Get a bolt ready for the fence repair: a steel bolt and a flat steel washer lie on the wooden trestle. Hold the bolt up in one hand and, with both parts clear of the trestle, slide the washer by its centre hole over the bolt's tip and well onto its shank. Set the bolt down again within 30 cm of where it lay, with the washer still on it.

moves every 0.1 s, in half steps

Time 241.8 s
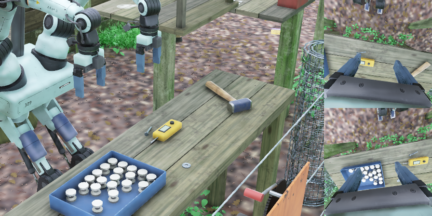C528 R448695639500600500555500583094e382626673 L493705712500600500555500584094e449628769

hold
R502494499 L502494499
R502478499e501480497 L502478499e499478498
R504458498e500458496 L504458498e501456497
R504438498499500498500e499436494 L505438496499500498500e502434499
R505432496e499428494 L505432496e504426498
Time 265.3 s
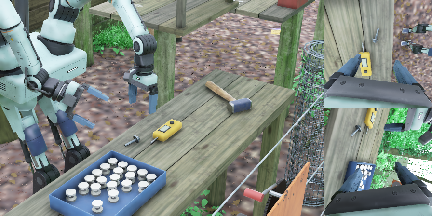C528 R456715638589543485546413521094e377619648 L489728674497600496432500573094e453630728

done
